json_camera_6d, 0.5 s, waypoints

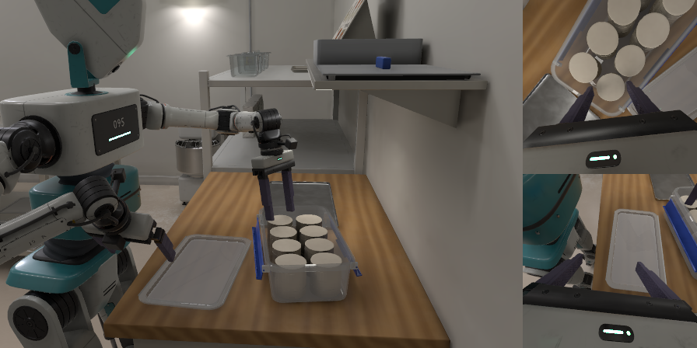R -270 174 969, 7 51 86, 98 11 -14, 128. L 53 106 1214, 14 98 17, -67 22 -70, 79. Base. Camera 559, -1 -96 -29
{"right": {"position": [-0.270, 0.174, 0.969], "rotation": [0.168, -0.853, 0.495, 0.984, 0.110, -0.143], "gripper": 0.128}, "left": {"position": [0.053, 0.106, 1.214], "rotation": [0.725, 0.019, -0.688, -0.674, 0.221, -0.705], "gripper": 0.079}, "base": [0.000, 0.000, 0.000]}

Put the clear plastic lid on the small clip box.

{"right": {"position": [-0.269, 0.217, 0.981], "rotation": [0.170, -0.848, 0.501, 0.983, 0.110, -0.148], "gripper": 0.036}, "left": {"position": [0.024, 0.063, 1.194], "rotation": [0.507, 0.094, -0.857, -0.855, 0.182, -0.486], "gripper": 0.039}, "base": [0.000, 0.000, 0.000]}
